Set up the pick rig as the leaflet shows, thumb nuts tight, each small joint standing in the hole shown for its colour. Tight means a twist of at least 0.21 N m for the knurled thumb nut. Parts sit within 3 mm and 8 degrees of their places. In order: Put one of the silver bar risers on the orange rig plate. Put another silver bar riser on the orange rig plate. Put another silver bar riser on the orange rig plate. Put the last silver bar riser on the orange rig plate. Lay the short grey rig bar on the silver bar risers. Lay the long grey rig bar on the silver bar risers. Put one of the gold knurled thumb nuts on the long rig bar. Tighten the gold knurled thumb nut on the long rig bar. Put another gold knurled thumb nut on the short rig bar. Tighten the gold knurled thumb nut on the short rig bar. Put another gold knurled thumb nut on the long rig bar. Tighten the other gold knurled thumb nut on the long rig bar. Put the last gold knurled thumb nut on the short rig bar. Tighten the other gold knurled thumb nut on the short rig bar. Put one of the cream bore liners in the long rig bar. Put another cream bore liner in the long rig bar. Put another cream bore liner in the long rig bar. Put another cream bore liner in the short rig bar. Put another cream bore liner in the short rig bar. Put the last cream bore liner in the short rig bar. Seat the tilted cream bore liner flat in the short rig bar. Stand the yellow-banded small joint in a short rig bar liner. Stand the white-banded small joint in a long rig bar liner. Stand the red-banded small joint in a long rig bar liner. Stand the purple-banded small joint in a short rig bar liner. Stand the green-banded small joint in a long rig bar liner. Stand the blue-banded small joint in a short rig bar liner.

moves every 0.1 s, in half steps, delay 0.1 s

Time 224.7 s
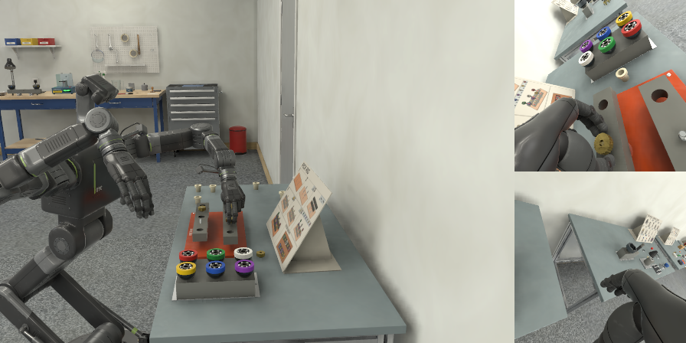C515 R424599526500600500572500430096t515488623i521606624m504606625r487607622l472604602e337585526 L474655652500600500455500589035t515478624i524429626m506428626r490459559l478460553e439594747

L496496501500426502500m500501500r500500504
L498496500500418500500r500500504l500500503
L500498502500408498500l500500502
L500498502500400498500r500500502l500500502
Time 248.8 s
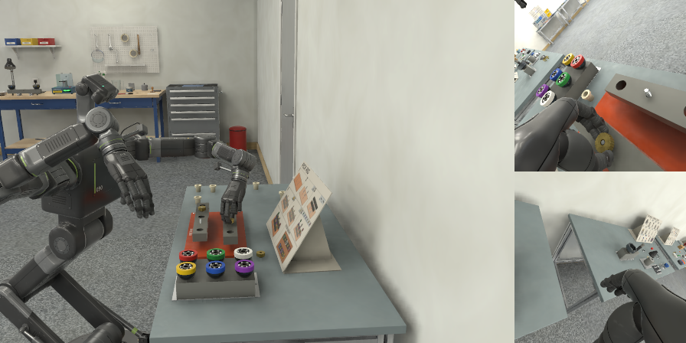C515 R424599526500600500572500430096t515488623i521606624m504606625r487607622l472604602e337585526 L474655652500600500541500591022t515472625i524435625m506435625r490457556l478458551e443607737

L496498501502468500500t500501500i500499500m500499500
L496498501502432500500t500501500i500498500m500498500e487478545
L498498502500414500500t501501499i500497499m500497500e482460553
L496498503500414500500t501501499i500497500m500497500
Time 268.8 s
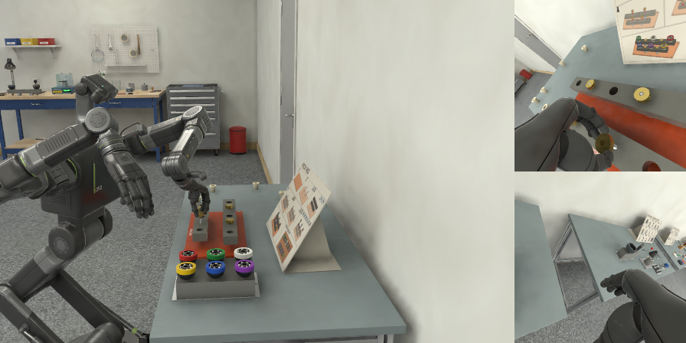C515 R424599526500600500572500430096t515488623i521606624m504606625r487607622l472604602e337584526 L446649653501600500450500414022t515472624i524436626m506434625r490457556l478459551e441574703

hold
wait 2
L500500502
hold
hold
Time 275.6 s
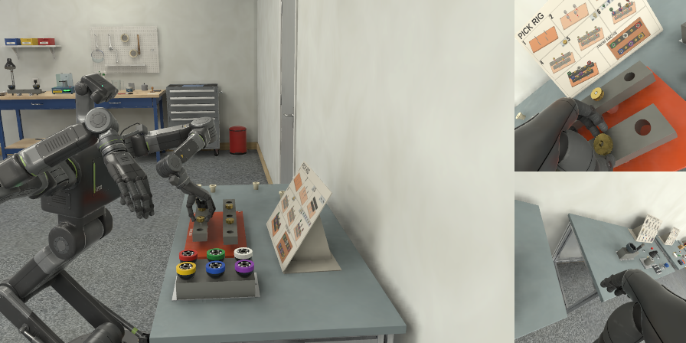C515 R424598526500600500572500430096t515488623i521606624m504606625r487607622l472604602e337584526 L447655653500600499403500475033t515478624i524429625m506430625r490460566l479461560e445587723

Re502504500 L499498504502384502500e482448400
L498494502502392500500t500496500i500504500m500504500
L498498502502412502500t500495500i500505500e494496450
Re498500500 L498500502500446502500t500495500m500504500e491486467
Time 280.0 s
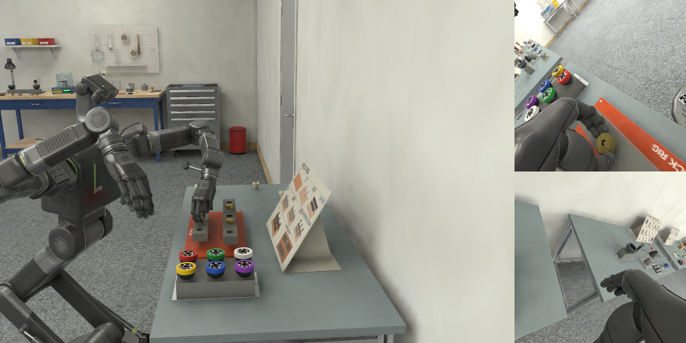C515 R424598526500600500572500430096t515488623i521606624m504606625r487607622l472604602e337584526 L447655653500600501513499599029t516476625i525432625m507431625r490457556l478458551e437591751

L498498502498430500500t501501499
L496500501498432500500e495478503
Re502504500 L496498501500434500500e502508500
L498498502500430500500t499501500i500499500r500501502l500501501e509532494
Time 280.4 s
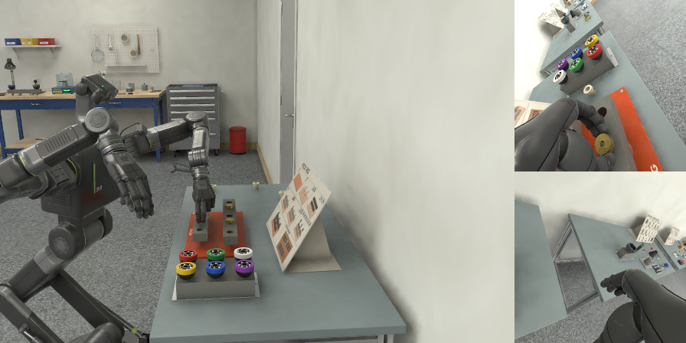C515 R424599526500600500572500430096t515488623i521606624m504606625r487607622l472604602e337584526 L446655653500600500470500595031t517476624i524431625m507430625r490457556l478458551e435585752

L502496502500422500500i499498500m500499500r500502506l501502505
L500498502500414500500r500502504l500502504
L500496500500404498500r500503504l501502506
L500498500500394498500r500502504e534492406
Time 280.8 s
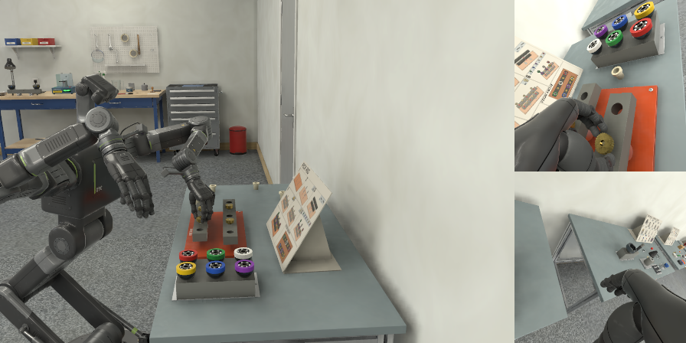C515 R424598526500600500572500430096t515488623i521606624m504606625r487607622l472604602e337584526 L447655654499600500418499557033t516477624i524430625m507429625r490459561l478460556e439590745

L500498500500386500500l501501504
L500500500502382500500t499500500e530498376
L496502503502382500500r500499502l500500501e521492378
L498498502502384500500e501452384
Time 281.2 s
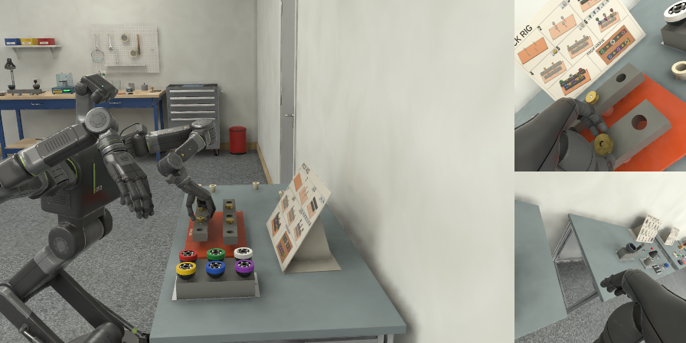C515 R424599526500600500572501430096t515488623i521606624m504606625r487607622l472604602e337585526 L447655653500600499402500479033t515477624i523430625m507429625r490461565l479461559e445589722

L498496502502384502500e484422387
L498496502502382502500e474426399
L496498503502398502500t500496500i500504500m500504500
L498498502502422500500
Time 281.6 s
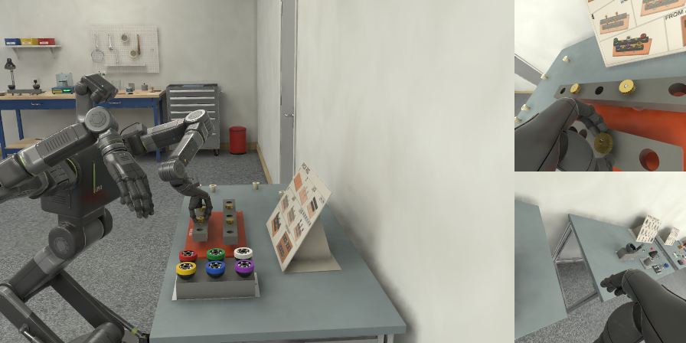C515 R424598526500600500572500430096t515488623i521606624m504606625r487607622l472604602e337584527 L447655653501600499440500420033t515477624i523430625m507429625r490460566l479461559e443578706

L501498504502458502500t500496500i500504500m500504500e500508482
L501498504500496500500t500497500i500498500m500498500
L498498502498542500500t500497500
L496498503500584500500i500502500m499502500
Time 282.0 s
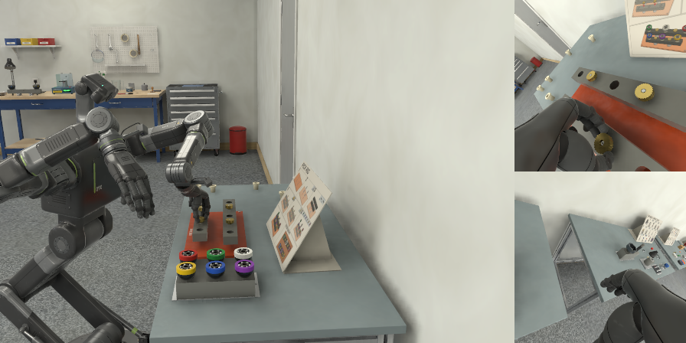C515 R424599526500600500572500430096t515488623i521606624m504606625r487607622l472604602e337584527 L447655653500600500457500410027t515473624i524432625m507431625r490460566l479461559e442578701

L498496502500608500500t501491498i499507499m499507499r500499498l500499498e496472552
L499498504500616500500t501485496i499510498m499510498r500500497l501500497
L499498504500616500500t501485495m500508497l501500497e494482585
L498498502500616500500t499484495i499508498m500508497r500500497l501499497
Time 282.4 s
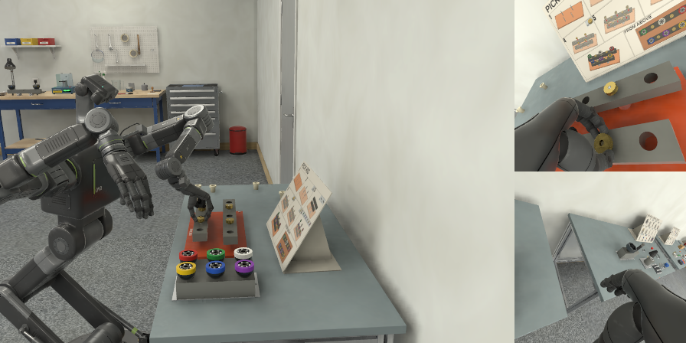C515 R424599526500600500572500430096t515488623i521606624m504606625r487607622l472604602e337584527 L447655653500600500404500473022t517472624i523435625m506434625r490460563l479461557e441573716

L498498502498616500500t499484495r500500497l501500498e485496609
L499496504498616500500l500500498
L501496504498612500500i499506499m500507498r500500497l500500498
L500498502498606500500e473510591
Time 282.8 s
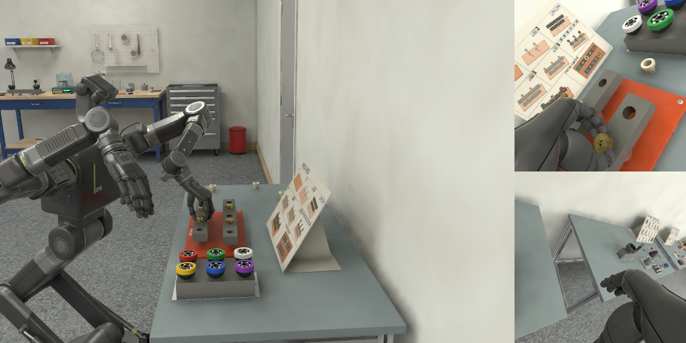C515 R424598526500600500572500430096t515488623i521606624m504606625r487607622l472604602e337584527 L446655653499600501410499544022t517471624i523435625m506434625r491460560l479461554e439573733

L500498502498592500500t498484495i499507498r500499497l500499498e473486558
L500498502498576498500e477472527
L502498502498560500500
L502496502498552500500t498484495r499499499l500499499
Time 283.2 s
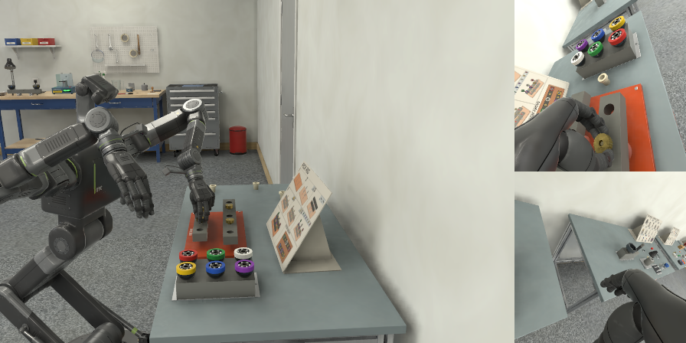C515 R424598526500600500572500430096t515488623i521606624m504606625r487607622l472604602e337584526 L446655654500600501457499590022t516471624i523436625m506434625r491459557l479460552e433570745

L504496501498548500500e500514512
L504496499498550500500e511552526
L504498499498556500500t498485495r500499499l500499499e518584531
L504496499498558500500e521592522
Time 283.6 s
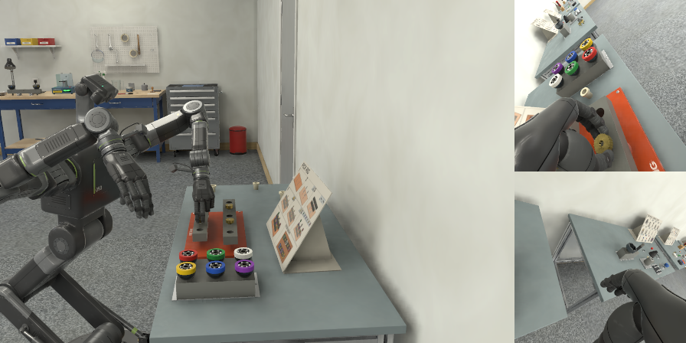C515 R424598526500600500572500430096t515488623i521606624m504606625r487607622l472604602e337584526 L446655654500600500492500600022t516472624i523436625m506434625r490458556l478458551e434578749

L504496499500558502500e520590508
L504496499500572502500e524598489
L504496499500592502500
L504496499498592502500t497484496i499505499r500499500
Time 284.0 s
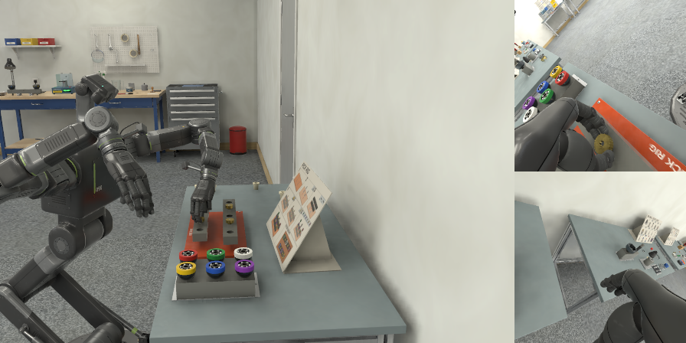C515 R424598526500600500572500430096t515488623i521606624m504606625r487607622l472604602e337584526 L446655654500600501543499590022t516472624i524436625m506434625r490458556l478458551e439596748

L502496498498576502500
L502496498498542502500t498492498i500503499m500503499
L501498496500504500500t500500499i500501500m500499500r500501500
L502498498500460500500t500501500i500499500
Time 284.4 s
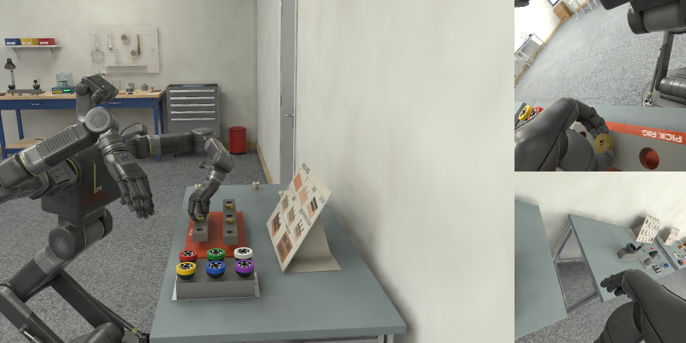C515 R424599526500600500572500430096t515488623i521606624m504606625r487607622l472604602e337584526 L447655654500600500570500571024t517473624i524435625m506434625r490457556l478458551e442600741

L500498500500418500500t499501500i499498500m500498500
L498496500500404500500t499501500i500498500m500497500e472462556
L496496503498412500500t500502500i500498500m500497500e475450540
L496496503498424500500
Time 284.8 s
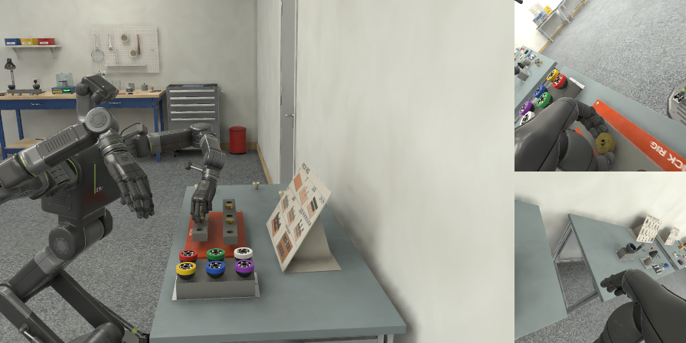C515 R424598526500600500572500430096t515488623i521606624m504606625r487607622l472604602e337585526 L447655653500600501519499598029t516476624i524432625m506431625r490458556l478458551e437594751

L498498502498428500500
L498498500500430500500t499500500i500499500m500499500r500501502l500501501
L496498501500432502500i500498500r500501506l501502505e498496502
L498498500500430500500t499500500e507526495
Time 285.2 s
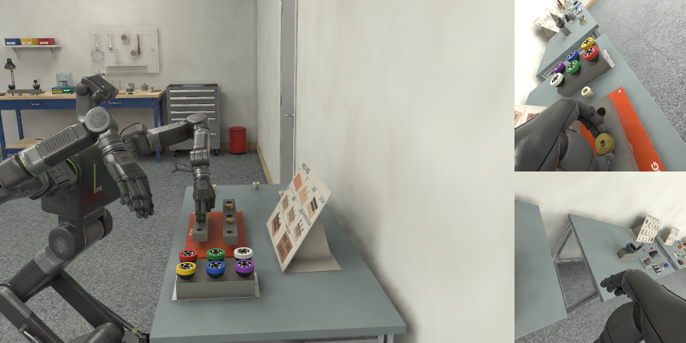C515 R424598526500600500572500430096t515488623i521606624m504606625r487607622l472604602e337585526 L446655653499600501469499595031t516476624i524431625m506430625r490459558l478459552e435588753

L500500502500422500500r500501503l500501503
L500498502500416498500t499501500r500500502l500500502
L500496500500408498500r500500502
L500498500500396500500r500500502l500500502
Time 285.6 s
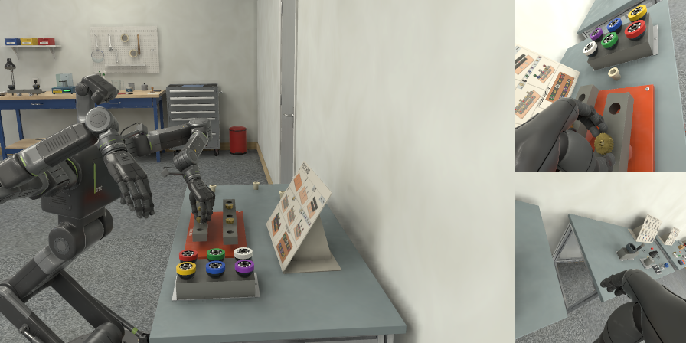C515 R424598526500600500572500430096t515488623i521606624m504606625r487607622l472604602e337585526 L447655654500600500427500569032t515477624i524430625m506430625r490459562l478460556e438592750

L500498500500386500500r500500502e537498391
L500498502502382500500r500500502l500500502
L498498502502384500500r500500502e520484376
L496500503502384500500e504450377
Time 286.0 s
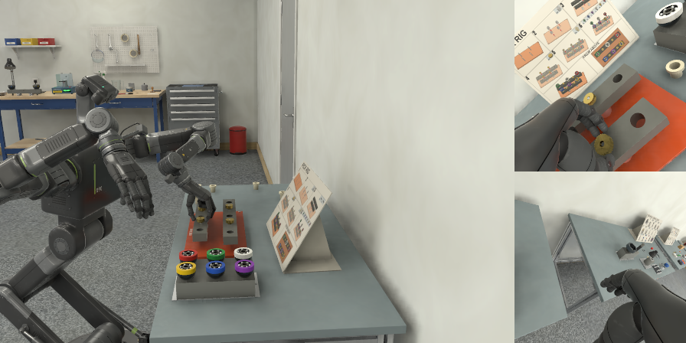C515 R424599526500600500572500430096t515488623i521606624m504606625r487607622l472604602e337585526 L447655653499600499401499486033t515477624i524430625m506430625r490459565l478460558e445591725

L498498502504384499500l501501501e488420380
L498496502504382499500e481428394
L499496504502390502500t500496500i500505500m500504500e484462422
L499496504500412502500m500505500e486476448
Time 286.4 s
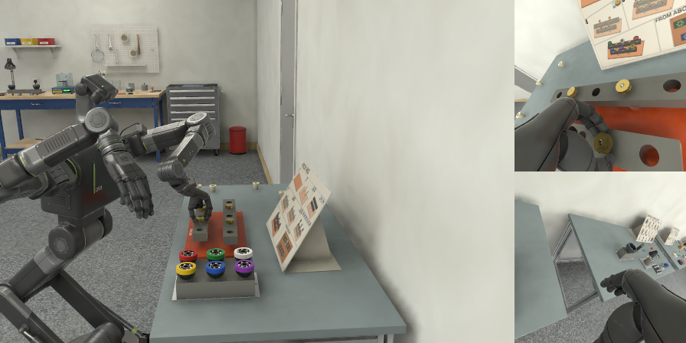C515 R424598526500600500572500430096t515488623i521606624m504606625r487607622l472604602e337584527 L447655653501600500442500419031t515477624i524430626m506430625r490460566l479461559e443579704

L499500504500442502500t500496500i500506500
L498496502500472500500t500496500i500501500m500505500
Lt500499500m500500499
L498498500t501495499i499504499m500503499
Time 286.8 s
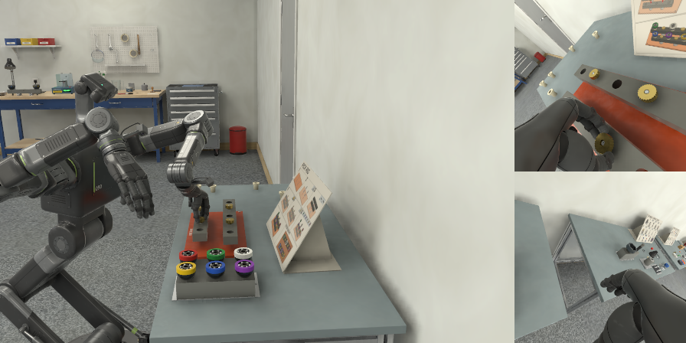C515 R424599526500600500572500430096t515488623i521606624m504606625r487607622l472604602e337584527 L447655654500600500465500406025t515474624i524434626m506433626r490460566l479461559e442578701

Lt501490497i499507498m500505497r500500497l500500498
L498498502500504500500t501489497i499508498m500507498
L498498502500514500500i499508498m500507498l501500497
L498498502500536500500r500500497
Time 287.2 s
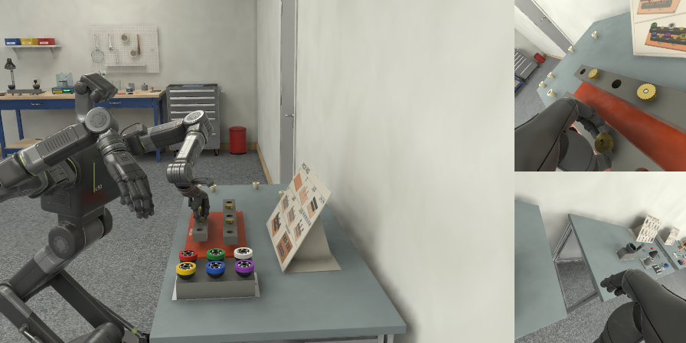C515 R424599526500600500572500430096t515488623i521606624m504606625r487607622l472604602e336584527 L447655653500600500461500408023t515472624i524435625m506434625r491460563l479461557e442578701

L498498502500572500500l501499498e497480525
L498498502500600500500r499500497l500500498
L498498500500614500500t500488497r499500497l500500498e496474560
L500496500498616500500t500487497i498508498m500507498l500500498
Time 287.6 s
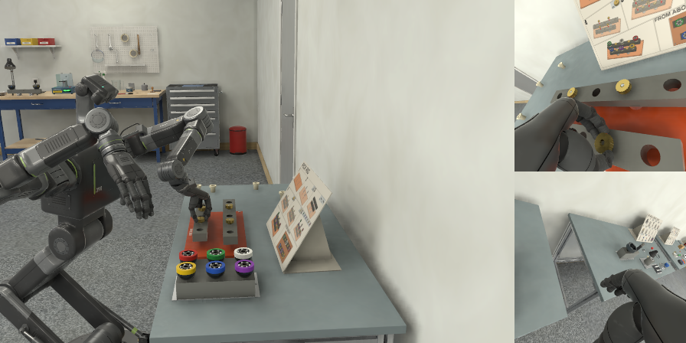C515 R424598526500600500572500430096t515488623i521606624m504606625r487607622l472604602e337584527 L447655653500600500414500449022t516472624i524435625m506435625r490460560l479461554e441574710

L498498502498616500500t500485496i498508498r500499497l500499498e492488593
L498498502500616500500t501484495m500508497l500499498
L498498502500616500500e482502614
L498498502498612500500i499509497r500499499l500499499
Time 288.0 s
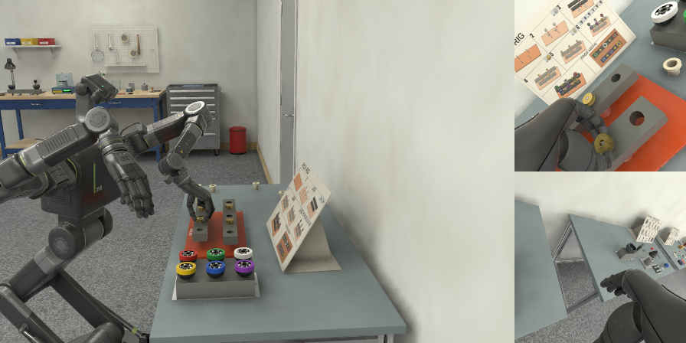C515 R424599526500600500572500430096t515488623i521606624m504606625r487607622l472604602e337584526 L447655653499600501404499529022t515472624i523436625m506435625r490459557l479460552e439572731

L498496502498606500500e472506595
L498498502498596500500
L498498500498580500500i499508498r500499499l500499499e478480531
L500496500498562500500
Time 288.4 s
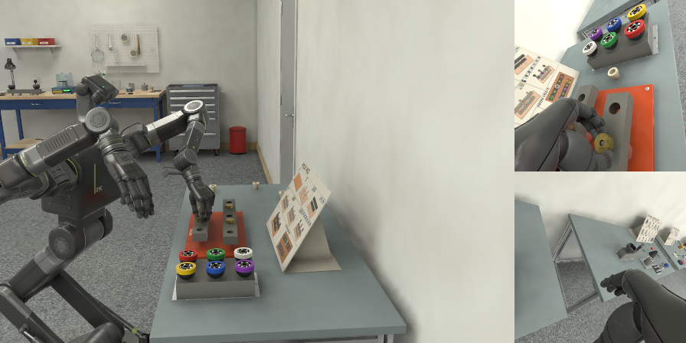C515 R424598526500600500572500430096t515488623i521606624m504606625r487607622l472604602e337585526 L446655654499600500444499583022t516472624i524436625m506435625r490458556l478458551e434572745

L500496500500552500500
L500498500500548500500t500486497i499507498m500506498r499499500
L500498500498550498500t499488497i499506498m500504498e505526515
L500496500498552498500t500486496m500505498e515570534
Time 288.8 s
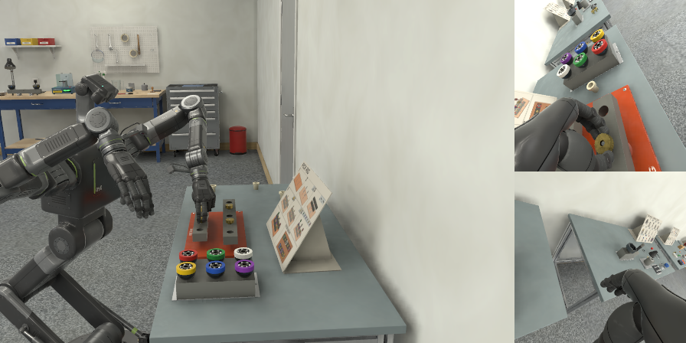C515 R424599526500600500572500430096t515488623i521606624m504606625r487607622l472604602e337584526 L447655653500600501477499597022t515474624i524437625m506436625r490457556l478458551e433570745

L500498502498556500500t500483495i499506498e521596533
Re498498500 L500498502500558500500t500482495m500505498e520596520
L500496500500564500500i498507498e521592504
L500496500500580500500m500506498e527598480
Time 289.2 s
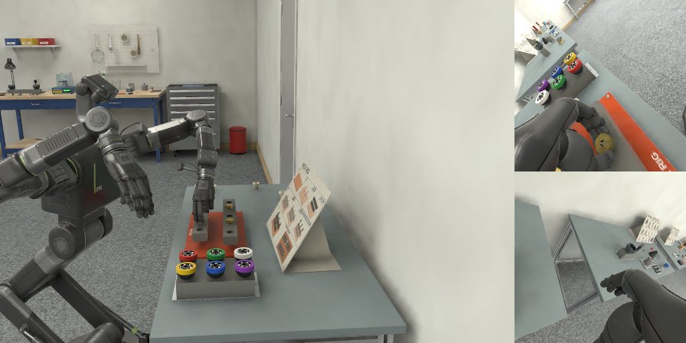C515 R424598526500600500572500430096t515488623i521606624m504606625r487607622l472604602e337584527 L447655654500600501517499598022t516473624i524436625m506436625r489457556l478458551e437588750

L500496500500596500500
L500498500498588500500
L500496498498564500500t499487497i499506499m500504499
L498498498500528500500t499496499i500502499m500501499
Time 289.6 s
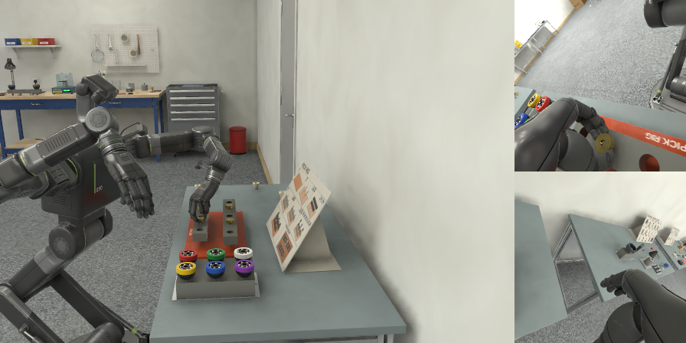C515 R424598526500600500572500430096t515488623i521606624m504606625r487607622l472604602e337584527 L447655654500600500565500576022t517473624i524436625m506436625r489457556l478458551e441599744

L498500500502490500500t499501500i500500499m500499500
L498500500502444500500t499501500i500499500m500498500e483484540
L498500502502410500500t499501500i500498500m500497500
L499498504500406500500t500501500i500498500m500497500e472454553
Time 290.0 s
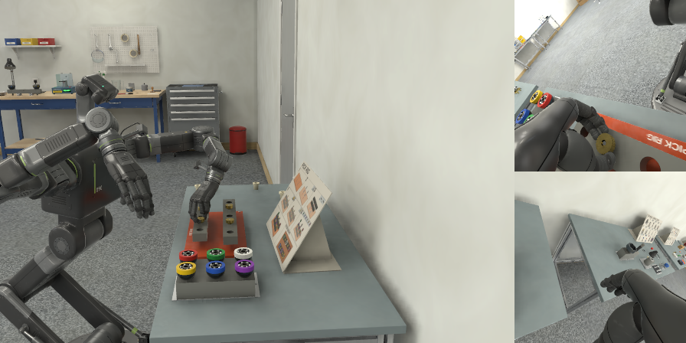C515 R424598526500600500572500430096t515488623i521606624m504606625r487607622l472604602e337584527 L447655653500600501542499591027t516476624i524434625m506434625r489457556l478458551e439597747

L496498503498416500500t500502500i500497500m500497500
L498498502500426500500
L498500502500430500500e487454509
L498498500500434500500t500500499i500498500m500498500r500501502l500501502e491448498
